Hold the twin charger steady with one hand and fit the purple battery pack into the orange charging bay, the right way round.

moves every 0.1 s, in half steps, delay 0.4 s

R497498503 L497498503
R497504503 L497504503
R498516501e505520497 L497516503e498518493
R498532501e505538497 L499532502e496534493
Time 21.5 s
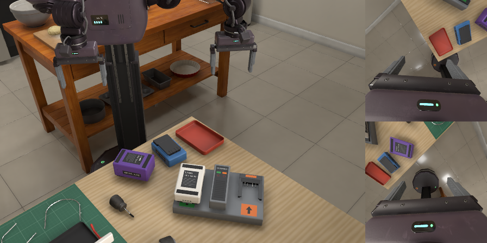C538 R427633470500600500400500491110e368553516 L540636492500600500400500490110e541553567

R498546501e505546497 L499544502e499544491
R499550502e504546495 L498546501e500544492
R497544503e504544495 L497542503e500542494
R497536503e504542499 L497536503e498538493
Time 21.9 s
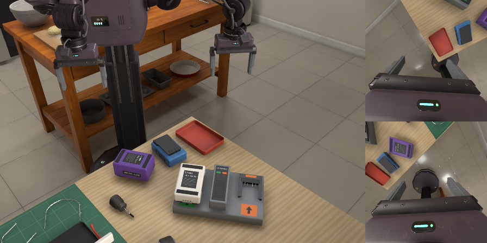C538 R427636470500600500400500491110e368555516 L540639492500600500400500490110e542554567

R497536503e504542499 L497536503e496538493
R497536503e506540500 L497534503e496538493
R497526503e508536502 L498524501e494534494
hold
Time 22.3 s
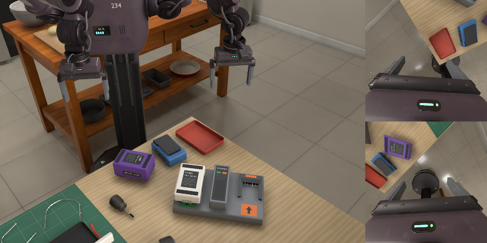C538 R427647469500600500400500491110e367565515 L540650492500600500400500490110e542564567

hold
hold
hold
hold
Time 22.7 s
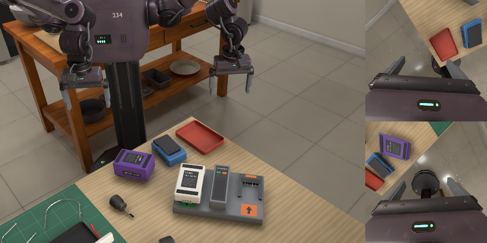C538 R427654470500600500400500491110e368573516 L540656492500600500400500490110e541572567

L499502502492502500460
L499502502481506500460
L499502504473508500460
L499502504468508501460
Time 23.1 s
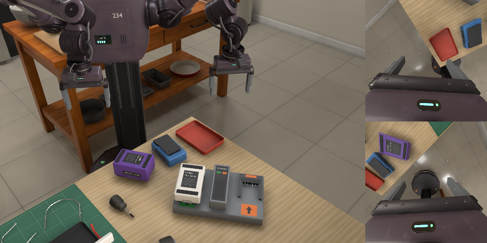C538 R427653470500600500400500491110e368573516 L540656492500600500400500490110e541572567

L499502502466508502471
R498500501 L498502499466508502500
L497502497470508501500
L497502497477506499500e524568539
